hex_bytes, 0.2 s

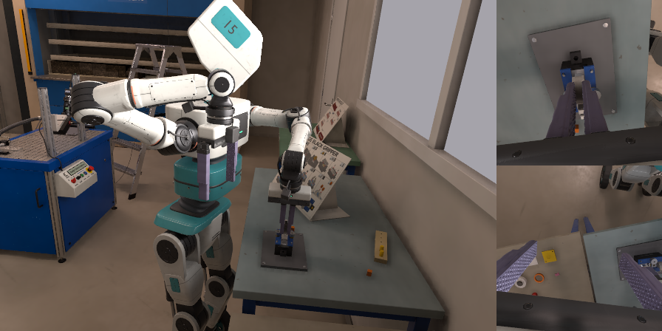R -58 352 828, 0 100 0, 42 0 91, 128. L 156 578 1014, 2 98 17, -99 0 13, 11. Base. Camera 678, 2 33 94, 100 -6 0

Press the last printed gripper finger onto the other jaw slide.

80080080080080080000080380380F800800800FFF800800800
